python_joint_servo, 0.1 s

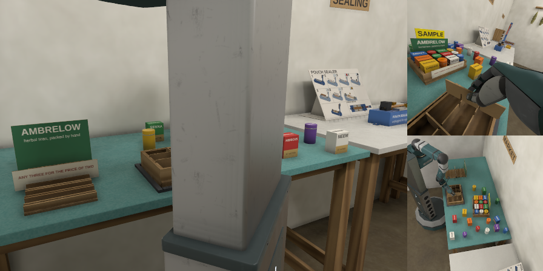R joints 88 78 125 -75 38, 109 -407 132, 39 -32 -86, -46 -88 12, 0, tips 16 38 124, 21 54 125, 5 52 123. Torso joints 917. Base. Camera -215 398 322, 39 -89 -25, -92 -40 0
arm.servo_j([1.530, 1.368, 2.176, -1.307, 0.672])
arm.gripper.move(0.000)
arm.move_thumb(0.016, 0.038, 0.124)
arm.move_index(0.021, 0.054, 0.125)
arm.move_middle(0.005, 0.052, 0.123)
torso.move(0.917)
base.move(0.000, 0.000, 0.000)

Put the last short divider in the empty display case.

arm.servo_j([1.532, 1.368, 2.176, -1.307, 0.670])
arm.move_thumb(0.017, 0.043, 0.122)
arm.move_index(0.021, 0.051, 0.124)
arm.move_middle(0.005, 0.049, 0.121)
base.move(0.008, 0.000, -0.085)
